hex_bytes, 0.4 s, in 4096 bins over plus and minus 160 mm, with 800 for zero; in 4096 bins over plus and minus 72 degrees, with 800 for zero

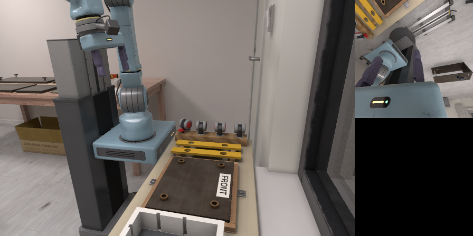R -187 73 577, 15 99 -6, -53 3 -85, 72. Camera 388, -1 33 94, 100 4 0

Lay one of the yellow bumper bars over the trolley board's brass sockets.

87D75286580681F7E36E4
